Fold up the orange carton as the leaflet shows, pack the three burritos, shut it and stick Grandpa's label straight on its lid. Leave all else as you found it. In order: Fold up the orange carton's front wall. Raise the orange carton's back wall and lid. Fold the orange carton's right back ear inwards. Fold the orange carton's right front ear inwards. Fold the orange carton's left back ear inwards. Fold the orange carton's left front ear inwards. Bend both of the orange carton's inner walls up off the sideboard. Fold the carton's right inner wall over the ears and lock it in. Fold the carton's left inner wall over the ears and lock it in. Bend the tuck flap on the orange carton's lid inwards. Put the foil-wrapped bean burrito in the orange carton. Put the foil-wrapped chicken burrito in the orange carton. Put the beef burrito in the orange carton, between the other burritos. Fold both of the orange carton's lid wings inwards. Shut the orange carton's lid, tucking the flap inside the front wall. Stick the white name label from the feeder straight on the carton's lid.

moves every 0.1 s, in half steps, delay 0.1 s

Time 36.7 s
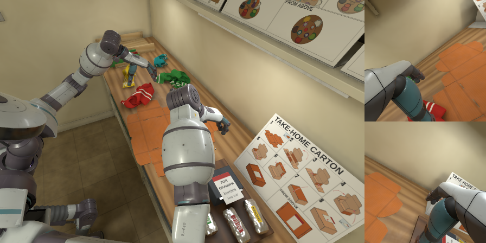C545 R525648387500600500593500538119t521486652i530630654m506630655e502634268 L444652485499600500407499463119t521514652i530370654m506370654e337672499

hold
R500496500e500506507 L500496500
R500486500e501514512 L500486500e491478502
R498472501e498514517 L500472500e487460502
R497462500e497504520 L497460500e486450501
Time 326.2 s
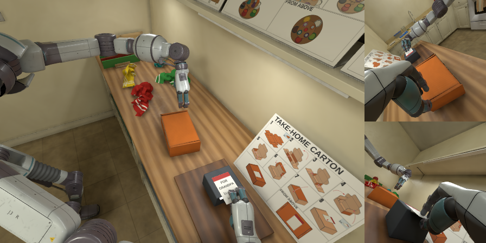C545 R549674331504559581502419558007t521543653i530570655m506572655e443644282 L498664454500600500473500596024t522464653i530420655m506420655e393619523

R500500500i499491497m500496498
R500488502t501506498i500490497m501495498
R502470502t501506498i500490496
R502452498t501508497i500491496m500495498
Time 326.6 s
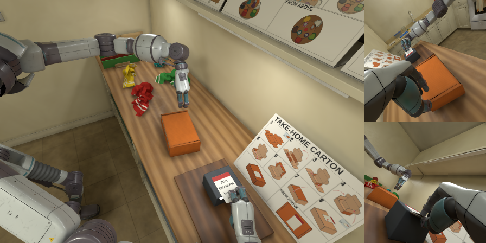C545 R549672332504558581502419558000t521548652i529567654m506570654e443644281 L498664454500600500473500596024t522464653i530420655m506420655e393619523

R503442492t500509497i500493497
R505436486
R508434483
R510432481
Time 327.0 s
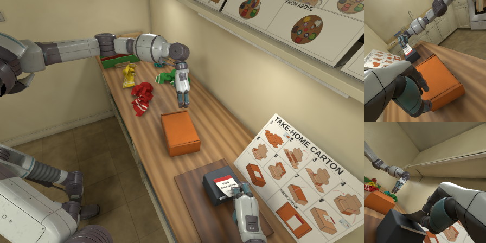C545 R550661330504559581503419559000t522549652i530564654m505568653e442642277 L498664454500600500473500596024t522464653i530420655m506420655e393619523

R510438481
R505460486
hold
R500502498
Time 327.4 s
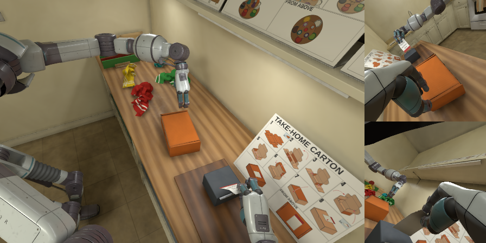C545 R551649327504559581502419559000t522549652i530564654m505568653e443636275 L499664454500600500473500596024t522464653i530420655m506420655e393619523

hold
hold
R488498519500510500500
R475496536502518500500
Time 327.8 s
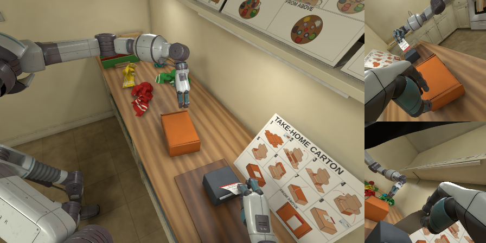C545 R552649326504559581503419559000t522549652i530564654m505568653e444636275 L499664454500600500473500596024t522464653i530420655m506420655e393619523

R464496541504524498500e422568429
R462490549504528496500
R455490560506534499500
R448492572506536499500
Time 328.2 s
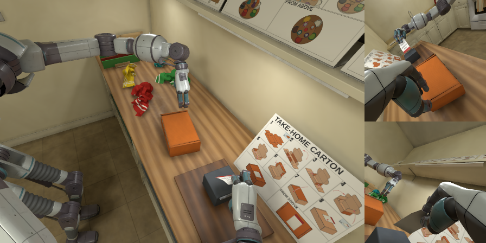C545 R546648335517558580511419557000t522549652i530564654m505568653e429648262 L498664454500600500473500596024t522464653i530420655m506420655e393618523

R446492574506538497500e413538440
R445492576506538497500e424526449
R446492574508540495500e435516456
R445494576506540495500
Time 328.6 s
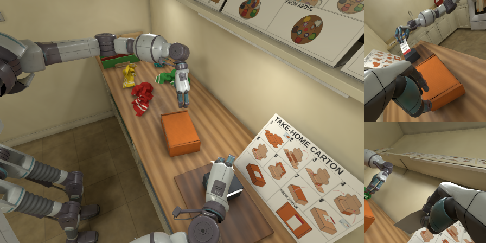C545 R537647349537556574525417550000t522549652i530564654m505568653e412655249 L498664454500600500473500596024t522464653i530420655m506420655e393619523

R447496578504538494500
R447494580506538495500
R447494580506538495500t499508498i499492497e520434476
R445496576504538494500e532452497
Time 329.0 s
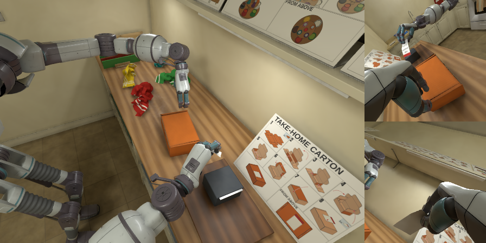C545 R527646365558552562535415538000t522549652i530564654m505568653e406649241 L498664454500600500473500596024t522464653i530420655m506420655e393619523

R447502576502538496500
R447504576502540496500
R449504578503540494500
R449504580501540494500
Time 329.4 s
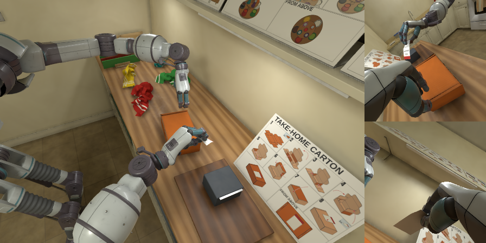C545 R517645379575549545542413525000t521549652i530564654m505568653e414645245 L498664454500600500473500596024t522464653i530420655m506420655e393619523

R451504580500538496500
R451504580500538496500 L500500500
R451506580501540494500
R451506582501540494500
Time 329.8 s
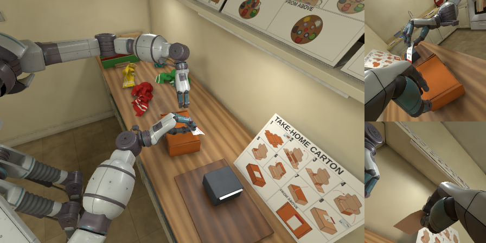C545 R507646394585546524544411512000t521549652i530564654m505568653e422662265 L499664454500600500473500596024t522464653i530420655m506420655e393619523

R453506582501540494500
R453510580499542494500e508568665
R455514576499542494500e502554663
R465526563500532496500e493540630
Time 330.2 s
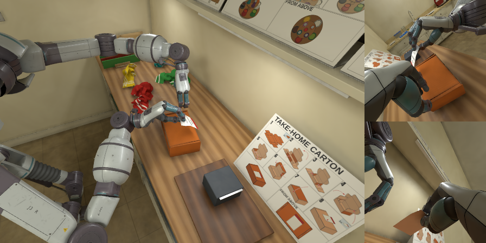C545 R498648409590543500543410500000t521549652i530564654m505568653e425679297 L498664454500600500473500596024t522464653i530420655m506420655e393619523

R478544544500520498500e485532579
R492556521500510498500e481524535
R497562506e481518508
R496558500
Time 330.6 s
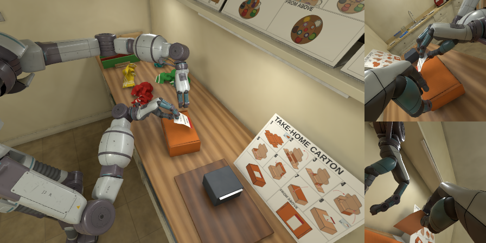C545 R492656418590541485540409493000t521549652i530564654m505568653e422686316 L498664454500600500473500596024t522464653i530420655m506420655e393619523

R490548497
R486542499 L513500491
R486536497i500491497m501497500 L534500473500502500500
R492526497 L537502469
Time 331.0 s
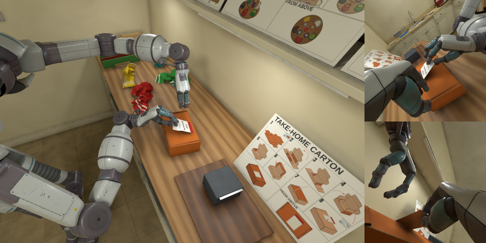C545 R491666418590540485540409493000t521549652i530564654m505568653e418690314 L499664453500600500473500596024t521464653i530420655m506420655e394619522

R498514496 L522502482
Rt499510497i499491497m500496499
hold
hold
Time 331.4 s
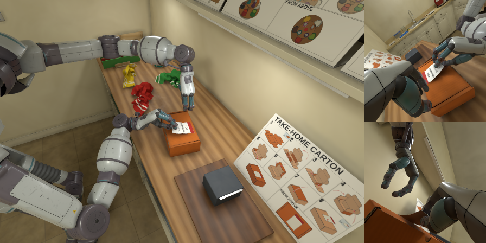C545 R490670417590541485540409493000t521548652i530563654m506568654e416691314 L505664449500600500474500597024t521464653i530420655m506420655e399619518

hold
hold
R502498498
L500500498
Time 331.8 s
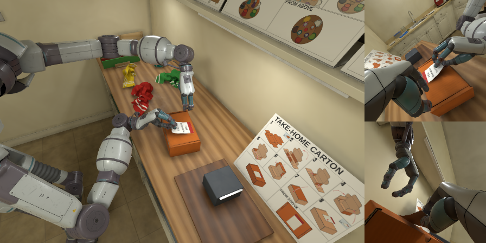C545 R490670418590541485540409493000t521548653i530563654m506567655e416691314 L504664449500600500474500597024t521464653i530420655m506420655e398619518

hold
L500500500
hold
L501502494
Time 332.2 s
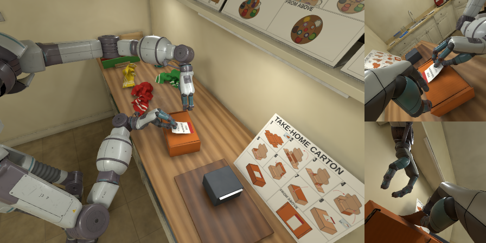C545 R490669417590541485540409493000t521548653i530563654m506567655e416691314 L504664449500600500474500597024t521464653i530420655m506420655e399619518

R500500498500496500500 L505508464
R500500498500494500500e506490480 L510512435e524502476
R501502494500494500500 L511516417e531500469
L513514417
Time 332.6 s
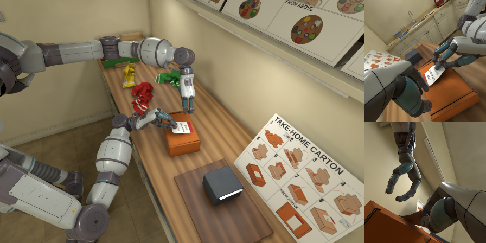C545 R489670418590541487540409494000t521548653i530563654m506567655e417690312 L505666442500600500474500597024t521464653i530420655m506420655e401620515

L511520421500498500500
L510520429
L509528447
L507536466
